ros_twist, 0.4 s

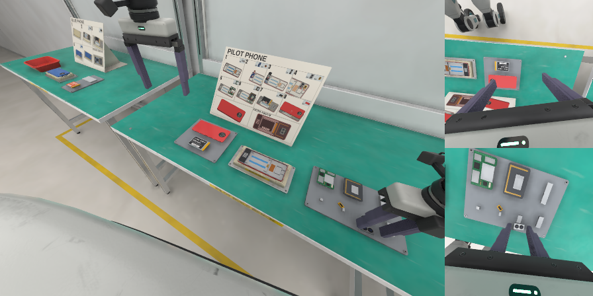R 361 -323 32, 0 -1 -100, -9 -100 1, 42. L 519 335 235, 0 0 -100, 0 100 0, 128. Base. Camera 144 24 464, 62 20 -76, 31 -95 0

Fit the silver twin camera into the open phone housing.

right_twist: {linear: {x: 0.000, y: -0.001, z: -0.021}, angular: {x: 0.01, y: 0.02, z: -0.02}}
right_gripper: {position: 0.042}
left_twist: {linear: {x: 0.000, y: 0.000, z: 0.000}, angular: {x: 0.00, y: 0.00, z: 0.00}}
left_gripper: {position: 0.128}
cmd_vel: {linear: {x: 0.000, y: 0.000}, angular: {z: 0.000}}
